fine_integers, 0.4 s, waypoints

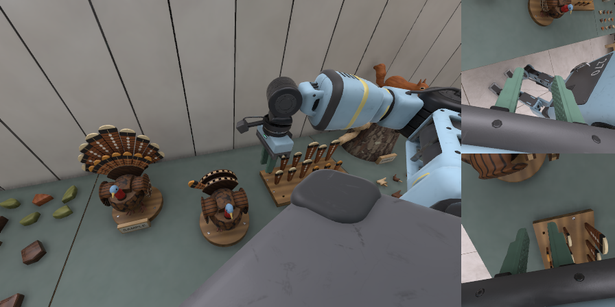R 361 -374 211, 2 3 -100, 91 -42 0, 26. L 329 257 410, 0 -71 -71, -72 -49 49, 37. Base. Head -40 42. Camera 146 -54 582, 57 -48 -66, -64 -77 0
36065,-37354,21053,-26266,-16872,-529,2565,32872,25703,41008,22022,-9398,3919,3746,0,0,0,-6973,7250

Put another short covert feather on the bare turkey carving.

29831,-49602,12175,-25547,-16428,-2349,2565,32859,25691,41009,22035,-9405,3914,3746,1,7,0,-6970,7250
